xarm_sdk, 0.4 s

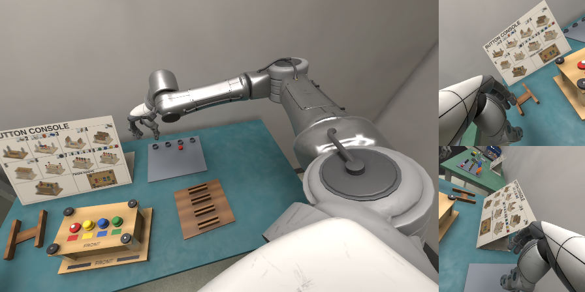R 670 -143 1039, 0 0 -100, 80 60 0, 51, tips 13 17 134, 26 84 135, 7 84 135, -11 43 71. L 566 402 992, 0 0 -100, -97 26 0, 44, tips 14 -20 134, 25 -80 135, 6 -81 135, -10 -43 71. Base. Head -38 47. Camera 118 -48 1515, 53 -42 -73, -62 -79 0
right.set_servo_cartesian([670.0, -142.8, 1038.7, 179.9, 0.0, 127.0])
right.set_gripper_position(416)
right.move_thumb(13.1, 17.2, 134.0)
right.move_index(25.9, 84.1, 135.3)
right.move_middle(6.6, 84.2, 135.3)
right.move_ring(-10.6, 43.4, 71.0)
left.set_servo_cartesian([565.8, 401.8, 992.3, 180.0, -0.2, -105.0])
left.set_gripper_position(361)
left.move_thumb(13.6, -20.3, 134.0)
left.move_index(25.2, -80.3, 135.5)
left.move_middle(6.5, -80.8, 135.3)
left.move_ring(-10.5, -43.4, 71.2)
base.move(0.0, 0.0, 0.0)
head.move(-38.1, 47.0)

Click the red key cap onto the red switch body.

right.set_servo_cartesian([719.8, -244.4, 1001.4, 180.0, 0.0, 134.7])
right.set_gripper_position(418)
right.move_thumb(13.1, 16.5, 134.0)
right.move_middle(6.6, 84.3, 135.2)
right.move_ring(-10.5, 43.4, 71.1)
left.set_servo_cartesian([566.0, 401.7, 992.4, 179.9, -0.2, -105.0])
left.move_thumb(13.5, -20.4, 134.0)
left.move_middle(6.5, -80.7, 135.4)
left.move_ring(-10.5, -43.4, 71.3)
head.move(-38.0, 47.0)
